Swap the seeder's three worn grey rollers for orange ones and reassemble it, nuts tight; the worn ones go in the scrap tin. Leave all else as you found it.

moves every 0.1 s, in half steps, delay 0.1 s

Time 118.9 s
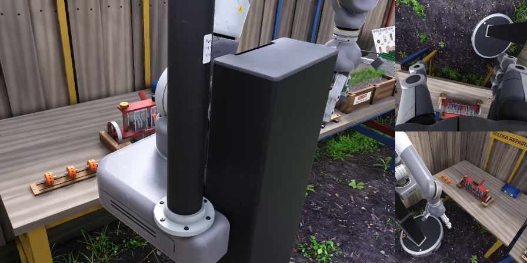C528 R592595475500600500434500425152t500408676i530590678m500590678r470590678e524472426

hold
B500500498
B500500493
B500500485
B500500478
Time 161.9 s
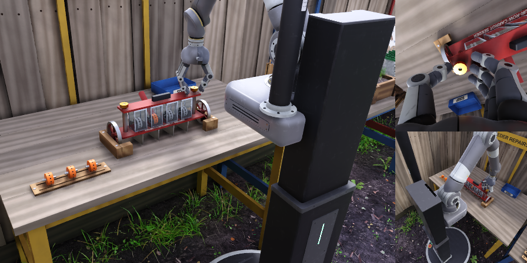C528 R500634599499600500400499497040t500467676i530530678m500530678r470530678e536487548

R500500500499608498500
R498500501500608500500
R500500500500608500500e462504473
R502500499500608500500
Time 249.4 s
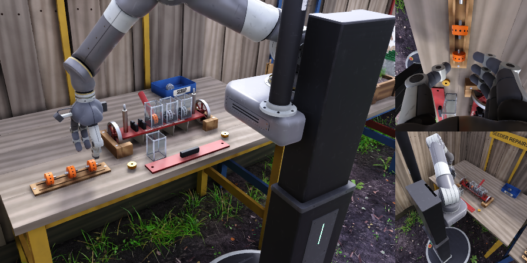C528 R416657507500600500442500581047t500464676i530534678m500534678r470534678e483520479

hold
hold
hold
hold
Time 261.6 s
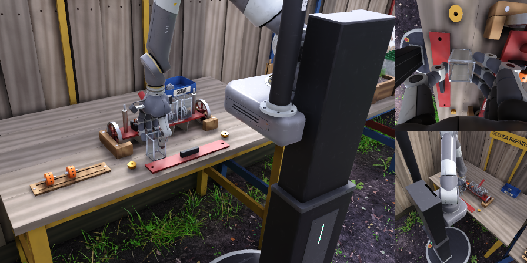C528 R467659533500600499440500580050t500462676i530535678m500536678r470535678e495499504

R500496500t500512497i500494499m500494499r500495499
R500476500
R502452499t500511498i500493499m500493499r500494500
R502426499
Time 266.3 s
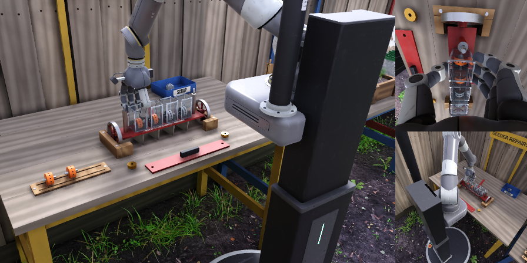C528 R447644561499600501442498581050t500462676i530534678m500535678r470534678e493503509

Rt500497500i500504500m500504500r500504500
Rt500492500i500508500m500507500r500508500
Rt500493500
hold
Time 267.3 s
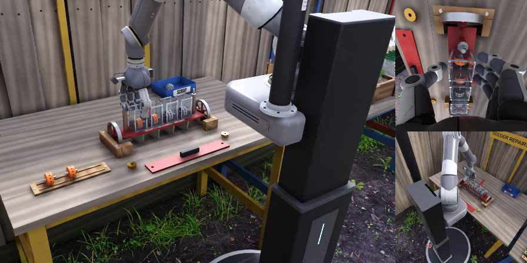C528 R447644560499600501442499581065t500455676i530544678m500543678r470543678e493503509

R503456501
R505454502
R509464508
R521480516
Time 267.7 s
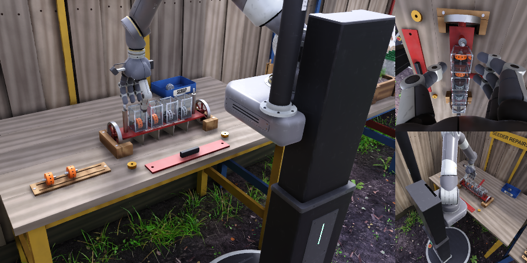C528 R448635561499600501442498581065t500455676i530544678m500543678r470543678e497498507

R534492527
R548498537
R562500545
R571502552e519490533
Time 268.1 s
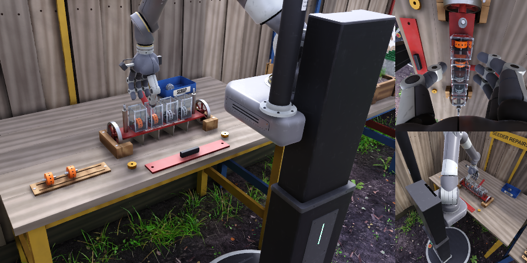C528 R457633567499600501442498581065t500455676i530544678m500543678r470543678e500495510

R572502554499500498500e517492534
R563500547e519492533
R552500539e517494530
R540502530e512498521
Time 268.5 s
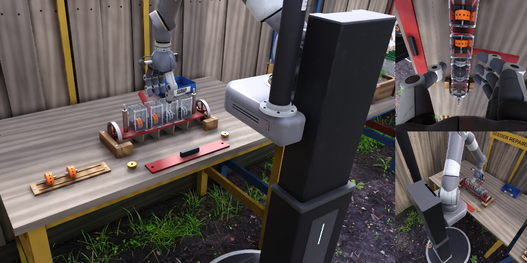C528 R471634578499600501442499581065t500455676i530544678m500543678r470543678e505493518

R524500518e505500513
R510500506e500500504
R503500501500500500500e498500501
hold
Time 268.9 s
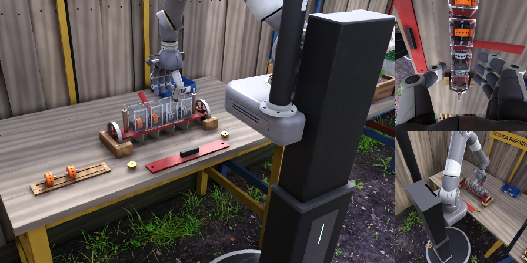C528 R476634581500600501442499581065t500455676i530544678m500543678r470543678e507492521

hold
R499524498
R497546499
R498550501
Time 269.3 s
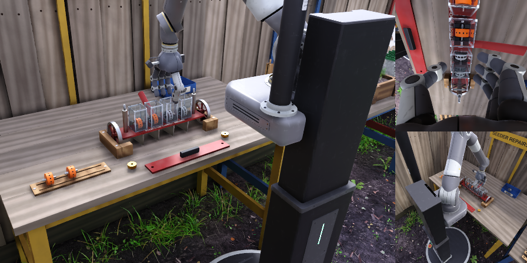C528 R476637581500600500442500581065t500455676i530544678m500543678r470543678e506493522

R499538503
R502522499
R502506499500500500500
hold
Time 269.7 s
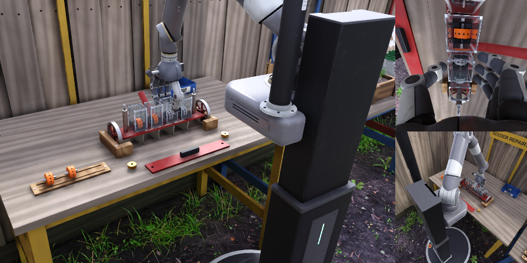C528 R476644581500600500442500581066t500455676i530544678m500543678r470543678e502498525

hold
R500500500t500504500i500496500m500496500r500496500
Rt500512500i500488500m500488500r500489500
Rt500503500i500498500m500498500r500498500
Rt500502500i500498500m500498500r500498500
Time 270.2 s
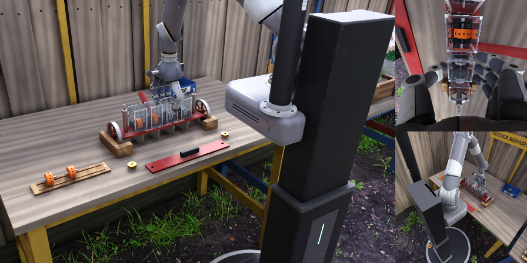C528 R476644581500600500442500581058t500458676i530539678m500539678r470539678e502498525

Rt500502500i500499500m500499500r500499500
Rt500506499i500495499m500495499r500496499
Rt500503500i500497500m500496500r500497500
Ri500499500m500499500r500499500
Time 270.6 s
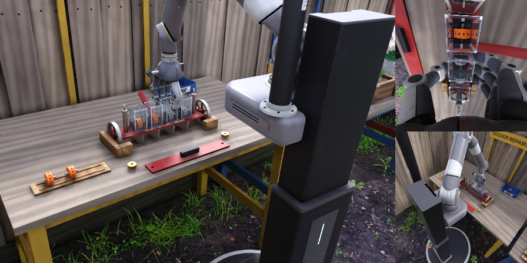C528 R476644581500600500442500581051t500462676i530536678m500536678r470536678e502498525

Rt500505499i500498500m500497500r500498500
Rt500510498i500495499m500495499r500496499
R500496500t500512497m500494498r500495499
R500484500t500512497i500494499m500492498r500494499
R500470500i500493499
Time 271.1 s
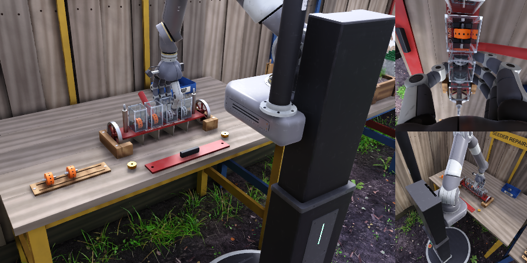C528 R476644581500600500442500581048t500464676i530535678m500535678r470534678e502498525

R500462500
R500460500i500494499
R500456500
R503454498
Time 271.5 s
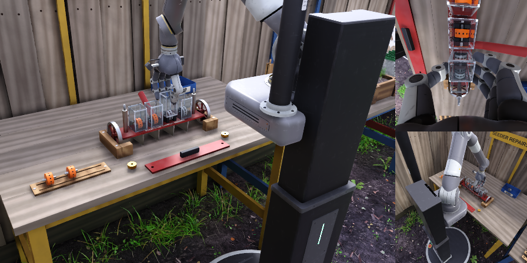C528 R475636581500600500442499581048t500464675i530534678m500535678r470534678e505493523

R512462484
R523474468
R539488451
R549498433e531470466
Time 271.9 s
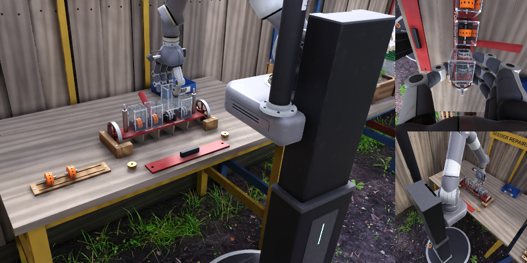C528 R478628578500600500442499581048t500464675i530534678m500535678r470534678e511487518

R557504422e535470464
R557510422e535472469
R549522433e522484483
R539538448e502500499
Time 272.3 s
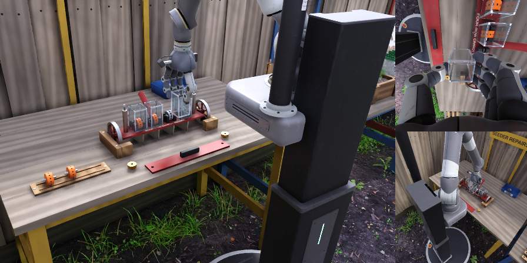C528 R490629562499600501442499581048t500464675i530534678m500535678r470534678e519480511

R525558467e477518520
R512574481e460534539
R505580493e456544552
R503576498e462546558
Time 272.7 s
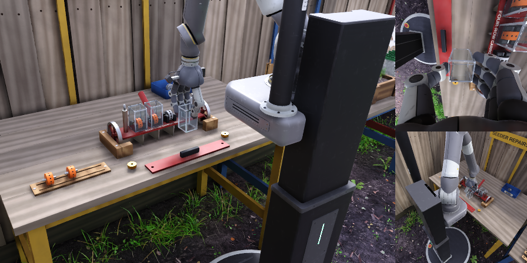C528 R496641554500600501442499581048t500464675i530534678m500535678r470534678e515483514

R500558500e474538551
R500542500e484528541
R500532500e489522534
R500526500e493518529
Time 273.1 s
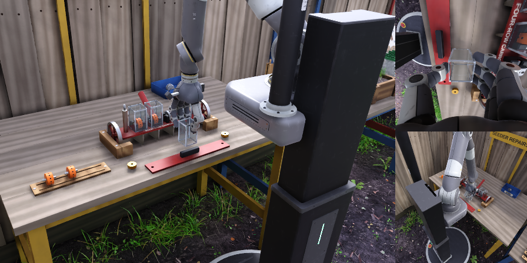C528 R496655553500600500442500581048t500464675i530534678m500535678r470534678e508492525

R500514500e498510517
R500504500e501504506
hold
hold
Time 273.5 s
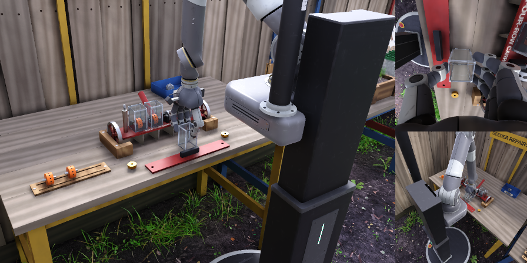C528 R496659553500600500442500581048t500464675i530534678m500535678r470534678e507495528

Rt500509498i500495499m500494499r500496499
Rt500503500i500498500m500498500r500499500
Rt500499500i500501500m500501500r500501500
Rt500498500i500502500m500502500r500502500
Rt500497500i500504500m500503500r500504500
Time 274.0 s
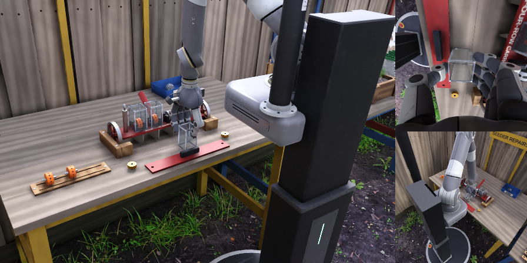C528 R496659553500600500442500581050t500462676i530535678m500536678r470535678e507494528

Rt500497500m500504500
Rm500502500
Ri500502500r500502500
hold
Rt500499500
R500496500
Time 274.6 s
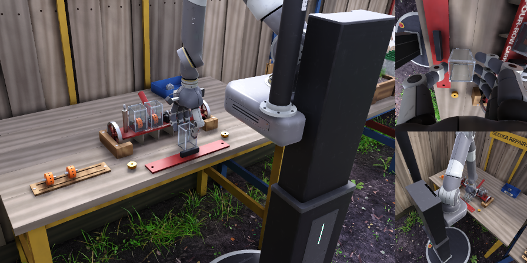C528 R496659553500600500442500581056t500459676i530539678m500539678r470539678e507494528

R500476500t500499500
R500454500
R501432497
R500418500
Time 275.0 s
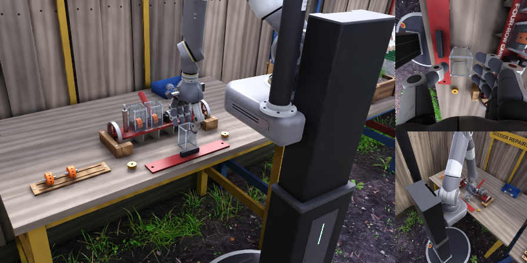C528 R496652553500600500442499581057t500459676i530539678m500539678r470539678e509491524

R493420511
R483432523
R471452542499500498500
R459470558
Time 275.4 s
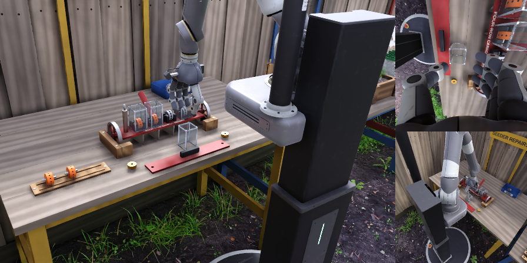C528 R493635557499600500442499581057t500459676i530539678m500539678r470539678e517482512

R448486571
R441496579e458536528
R447506573e458540531
R455514562e463538532
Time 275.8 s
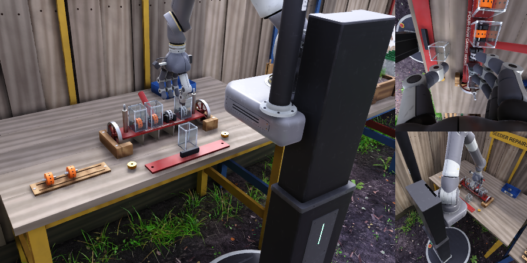C528 R482633573500600500442500581057t500459676i530539678m500539678r470539678e512486516

R468528545e468538532
R480542530e471536530
R491556512e475536528
R497564502e475536525
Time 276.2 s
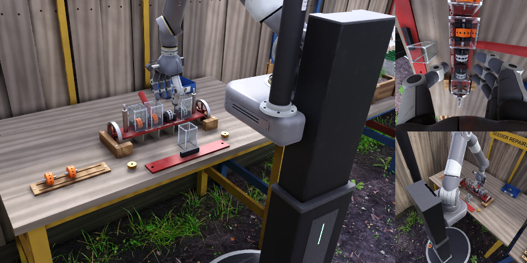C528 R476640581501600500442501581057t500459676i530539678m500539678r470539678e504495523

R500560500e479534523
R500548500e484528521
R502540499e489522518
R502534499e491520517
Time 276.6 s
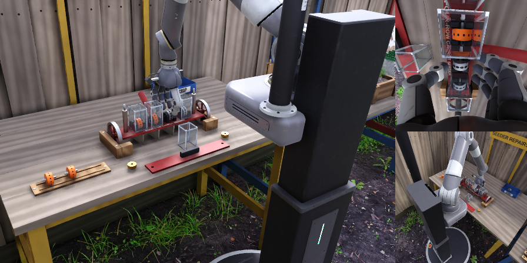C528 R476652582500600500442500581057t500459676i530539678m500539678r470539678e499503528

R500520500e496510509
Re499502503
hold
hold
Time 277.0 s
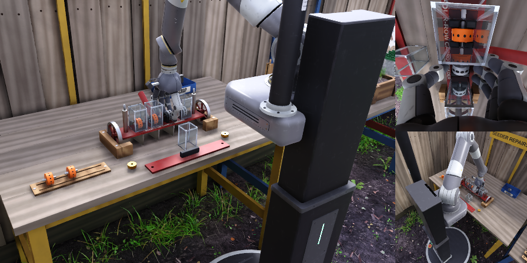C528 R476656581500600500442500581057t500459676i530539678m500539678r470539678e498505530

Rt500511500i500493500m500491500r500493500
Ri500491500
Rt500509500i500491500m500491500r500495500
Ri500497500m500492500
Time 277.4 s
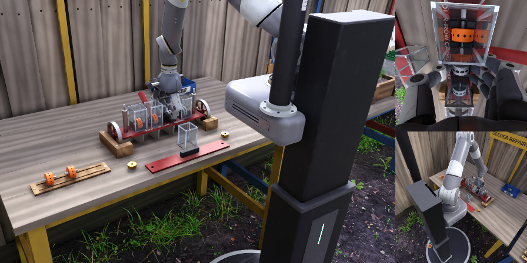C528 R476656581500600500442500581042t500467676i530533678m500532678r470533678e498505530

Ri500501500m500494500
Rt500502500
Rt500503500m500493499
Rt500504500m500491498
Rm500489498
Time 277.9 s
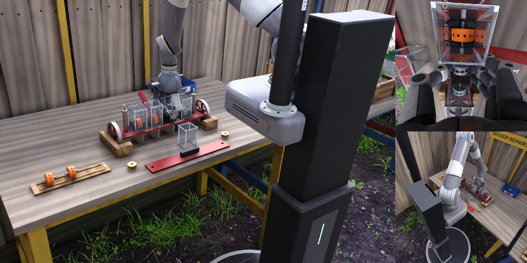C528 R476656581500600500442500581035t500468676i530532678m500527679r470533678e498505530

Rt500505499m500488497
Rt500507498
Rt500508497m500489496
R502496499
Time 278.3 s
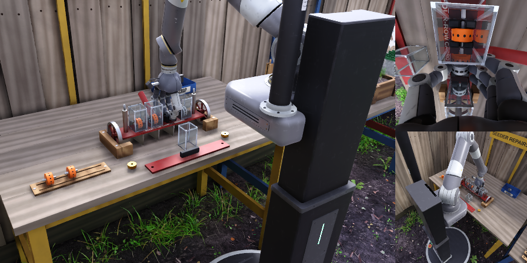C528 R476656582500600500442500581034t500468677i530532678m500525679r470533678e498505530

R502476499
R500452500
R500426500
R500410500
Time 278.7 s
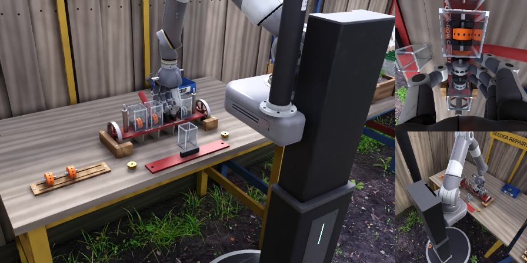C528 R476649581500600500442500581034t500469676i530532678m500526678r470533678e500502528

R501404502
R500408504498502501500
R500426516497508502500e527472483
R499448531498514504500
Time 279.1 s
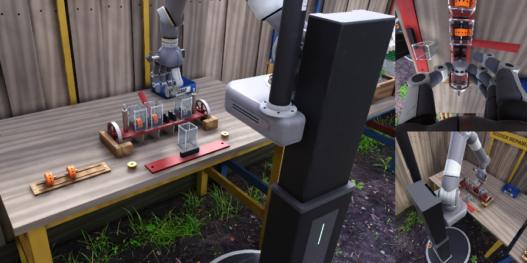C528 R476628582498600500443499582034t500469676i530532678m500526678r470533678e508490521

R498472545498522508500
R498490558497530511500
R500500564496532514500
R498504570497534515500
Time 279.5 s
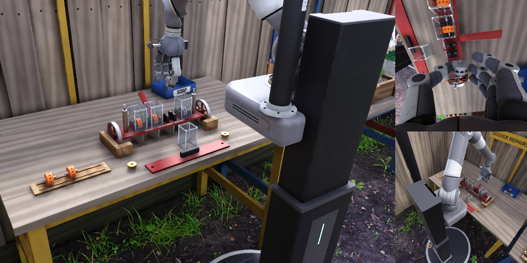C528 R475623593492600499459498591034t500469676i530532678m500526678r470533678e511490524

R498508574499536514500
R499512579500534516500
R499516583502534515500
R498520591503536514500
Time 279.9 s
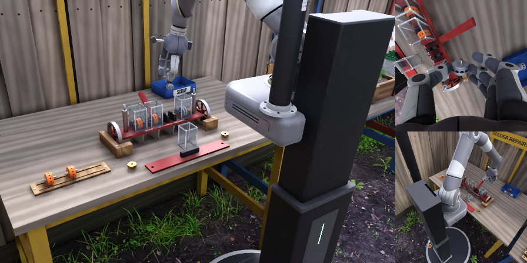C528 R475625609481598501485496599034t500469676i530532678m500526678r470533678e511494534

R498524593504536516500e494540550
R497528596504534516500
R497530600506534515500
R496532603508534514500
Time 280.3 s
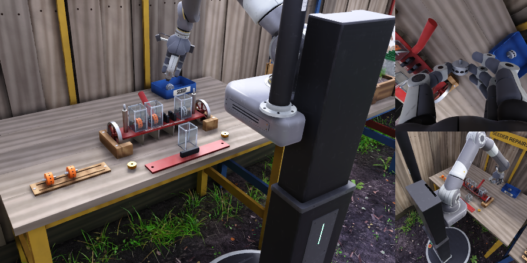C528 R474631630472596509512494599034t500469676i530532678m500526678r470533678e510503546

R496534603510534513500
R494534602510534513500
R494534602510534513500
R496534603511534512500
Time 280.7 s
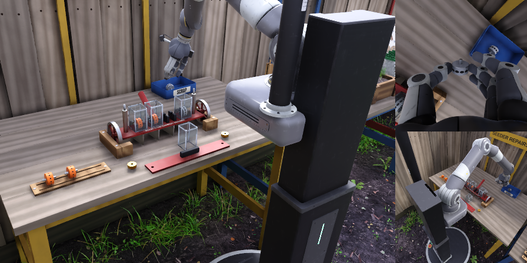C528 R473638653467592522537492592034t500469676i530532678m500526678r470533678e509516557

R496534603513534511500
R494534602513534511500e491580533
R491534602513534511500
R493532601514532508500
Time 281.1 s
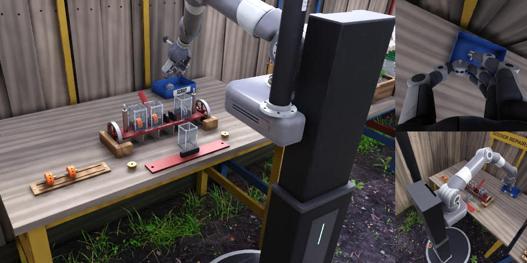C528 R472646676468588536560489579034t500469676i530532678m500526678r470533678e508533566

R496530594514530508500
R495526581513526507500
R494520563512520505500
R494514542509514504500
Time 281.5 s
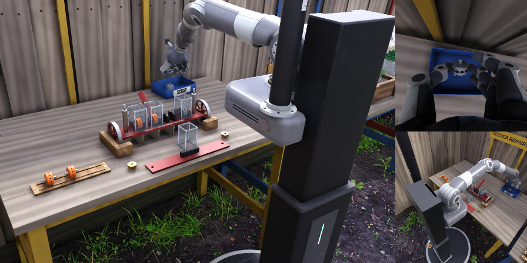C528 R471652695473583549576487564034t500469676i530532678m500526678r470533678e509553572

R497506523505508502500
hold
hold
hold
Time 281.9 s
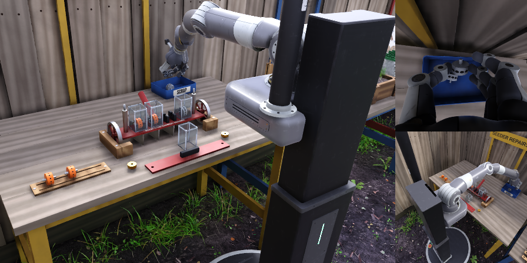C528 R471653700475581552579486560034t500469676i530532678m500526678r470533678e510561574

hold
R500516500
R500534500
R500548500497500499500
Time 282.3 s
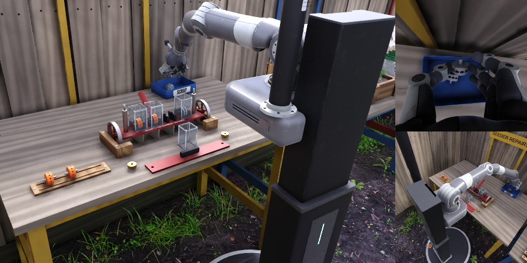C528 R471655700475581553579486560034t500469676i530532678m500526678r470533678e510562574

R498548501
R500542500
R500530500
R500514500
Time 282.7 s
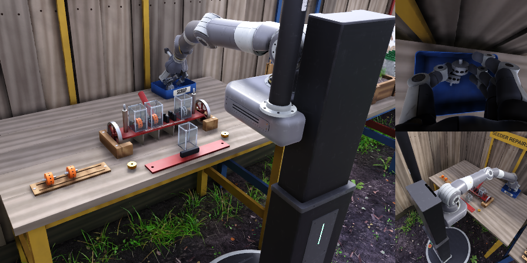C528 R471665700475582552579486560034t500469676i530532678m500526678r470533678e513571576

hold
hold
hold
R500500500t500501500m500499500
Rt500501500
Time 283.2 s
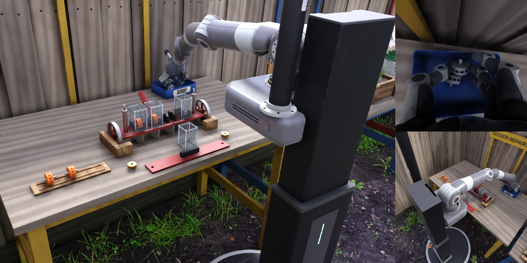C528 R471666700475582552579486560034t500469676i530532678m500526678r470533678e514573576

Rt500499500i500501500m500501500r500501500
Rt500498500i500503500m500501500r500503500
Rt500497500i500504500m500502500r500504500
Rt500497500i500502500r500502500
